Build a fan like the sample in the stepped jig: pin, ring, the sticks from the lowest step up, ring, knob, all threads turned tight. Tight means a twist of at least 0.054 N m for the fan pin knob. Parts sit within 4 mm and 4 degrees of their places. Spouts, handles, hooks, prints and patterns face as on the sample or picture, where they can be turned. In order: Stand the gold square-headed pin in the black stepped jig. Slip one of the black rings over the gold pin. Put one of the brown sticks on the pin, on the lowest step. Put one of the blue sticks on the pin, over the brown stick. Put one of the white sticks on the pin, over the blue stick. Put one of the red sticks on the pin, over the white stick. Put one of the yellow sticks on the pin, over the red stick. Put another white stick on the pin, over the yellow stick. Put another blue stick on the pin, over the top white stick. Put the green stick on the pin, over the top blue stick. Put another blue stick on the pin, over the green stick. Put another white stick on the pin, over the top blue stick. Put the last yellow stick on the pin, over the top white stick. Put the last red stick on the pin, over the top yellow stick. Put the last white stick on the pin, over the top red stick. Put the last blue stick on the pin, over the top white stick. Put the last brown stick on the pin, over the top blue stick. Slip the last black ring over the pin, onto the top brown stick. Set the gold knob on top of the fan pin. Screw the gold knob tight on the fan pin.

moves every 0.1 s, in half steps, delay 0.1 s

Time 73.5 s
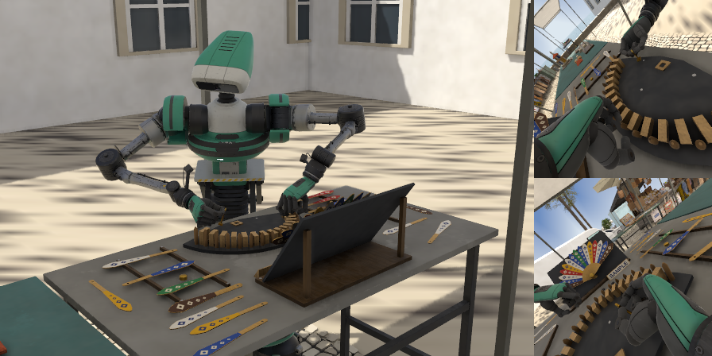C516 R461671727596526493492500400000t518538606i520553608m506544568r490541561l478540554e350650806 L517671723500600500590500543017t517475607i517431608m506457574r490460566l479461560e575606805

R498520501499502488500
R499520502 L501500502
R500512500
hold
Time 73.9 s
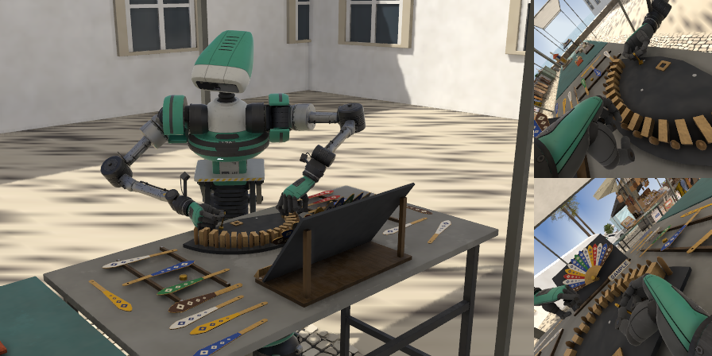C516 R460675727598520492492500400000t518538606i520553608m506544568r490541561l478540554e352656810 L517672723500600500590500543017t517475607i517431608m506457574r490460566l479461560e575606805

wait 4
R500500500
hold
hold
hold
R498502501
R498502501499500498500
hold
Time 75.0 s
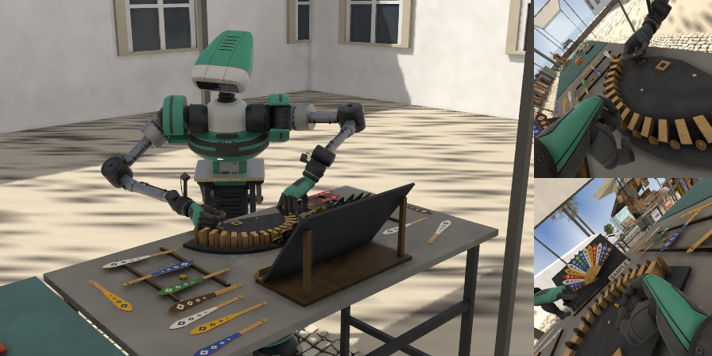C516 R460675727598520492492500400000t518538606i520553608m506544568r490541561l478540554e353657811 L517672723500600500590500543017t517475607i517431608m506457574r490460566l479461560e575606805

hold
hold
R500500500
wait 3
R500500500499500498500
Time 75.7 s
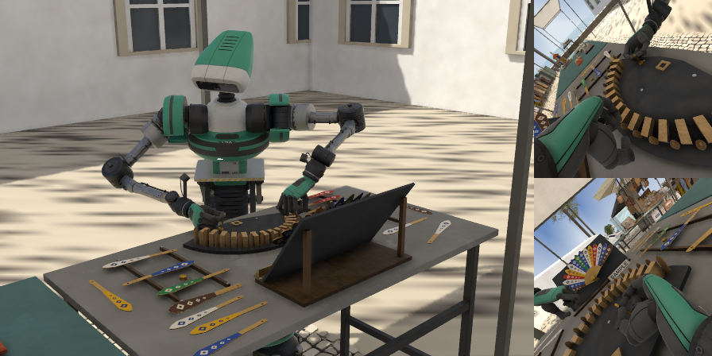C516 R460675727598520492492500400000t518538606i520553608m506544568r490541561l478540554e353657811 L517672723500600500590500543017t517475607i517431608m506457574r490460566l479461560e575606805

hold
R499502502
hold
hold
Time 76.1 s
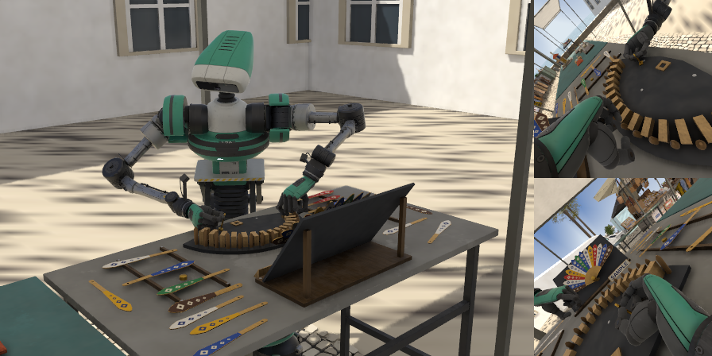C516 R460676727598519492492500400000t518538606i520553608m506544568r490541561l478540554e353658812 L517672723500600500590500543017t517475607i517431608m506457574r490460566l479461560e575606805

hold
R500500500
R500500500499500498500
R500500500
hold
R500500500
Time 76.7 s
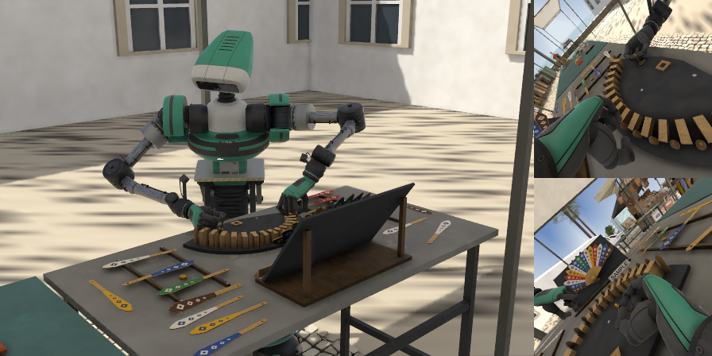C516 R460676727598518492492500400000t518538606i520553608m506544568r490541561l478540554e354659812 L517672723500600500590500543017t517475607i517431608m506457574r490460566l479461560e575606805

hold
hold
R500500500501500498500
hold
hold
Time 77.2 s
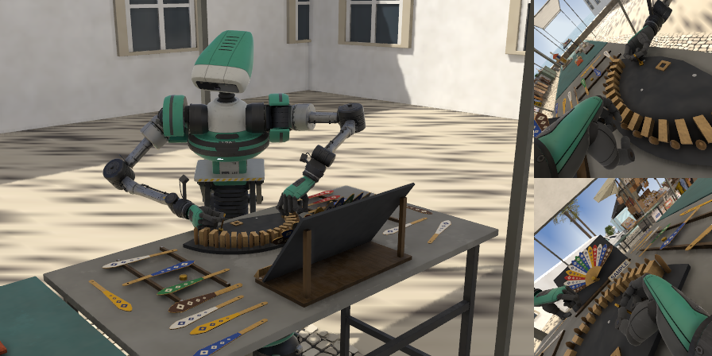C516 R460676727598517492492500400000t518538606i520553608m506544568r490541561l478540554e354659812 L517672723500600500590500543017t517475607i517431608m506457574r490460566l479461560e575606805

hold
Rt500501500i500499499
Rt500501500i500499500
Rt500499500i500501500
Rt500498500i500502500
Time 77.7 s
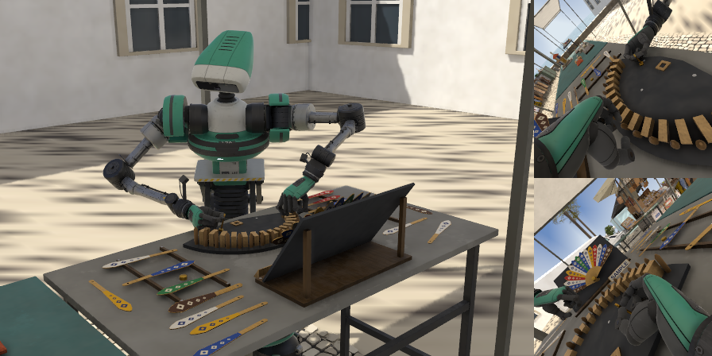C516 R460676727598517492492500400000t518538607i520553608m506544568r490541561l478540554e354659812 L517672723500600500590500543017t517475607i517431608m506457574r490460566l479461560e575606805

Rt500497500i500503500
Rt500496500i500503500
Rt500492500i499510500m500500502r500500502l500500502
Rt499487500i498514500m500500504
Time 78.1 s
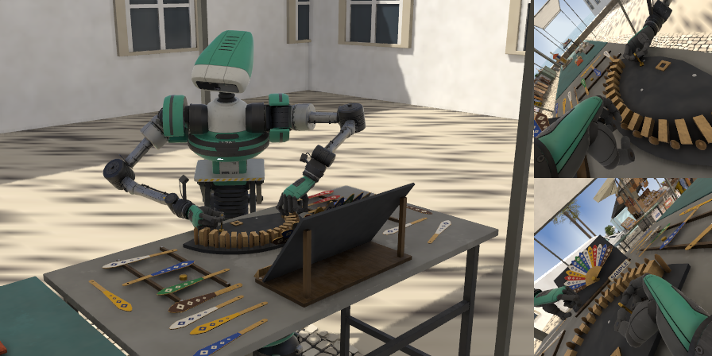C516 R460676727598517492492500400003t518533606i520558608m506544568r490541561l478540555e354659812 L517672723500600500590500543017t517475607i517431608m506457574r490460566l479461560e575606805

Rt499488501i497515500m500500505r500500502l500500503
Rr500500502l500500503
Rt500497500m500500502r500500502l500500504
Rm500500501r500500502l501499504
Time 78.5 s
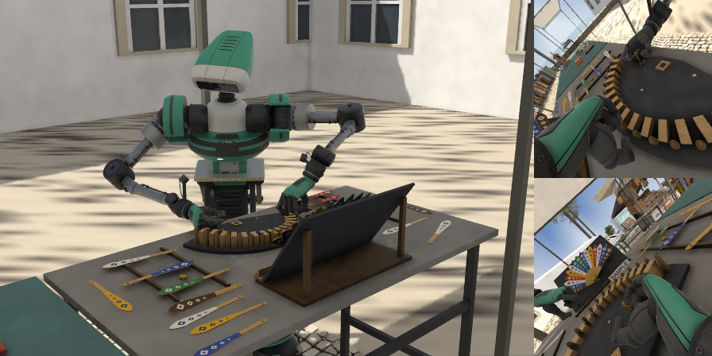C516 R460676727598517492492500400022t517521607i517573608m506544573r490541564l478540558e354659812 L517672723500600500590500543017t517475607i517431608m506457574r490460566l479461560e575606805

Rt500500499l501499504
Rr500499501
Rr500499501
Rl500500501
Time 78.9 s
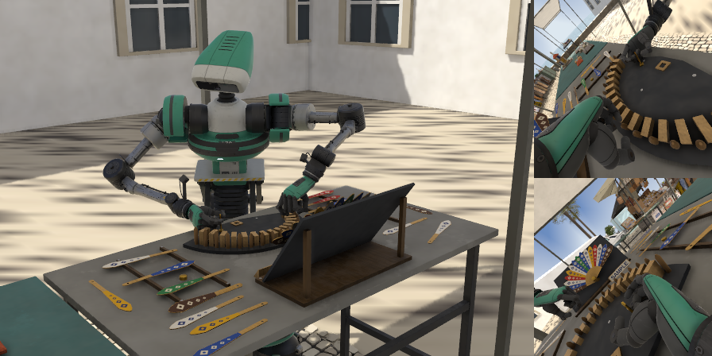C516 R460676727598517492492500400022t517521606i517573608m506544574r490541566l479539562e354659812 L517672723500600500590500543017t517475607i517431608m506457574r490460566l479461560e575606805

hold
hold
hold
Rl500500499
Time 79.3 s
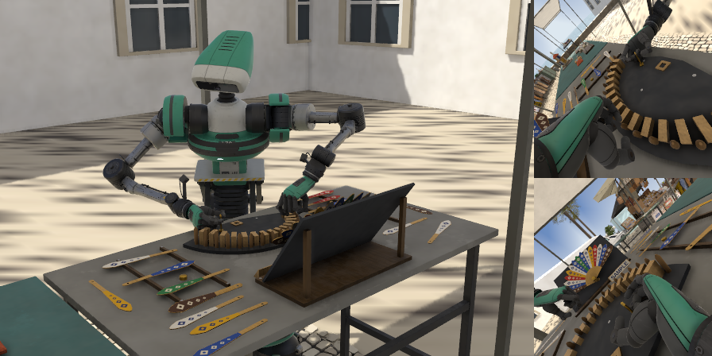C516 R460676727598517492492500400022t517521606i517573608m506544574r490540566l480538562e354659812 L517672723500600500590500543017t517475607i517431608m506457574r490460566l479461560e575606805

hold
hold
R492494500l499500499
R484488502
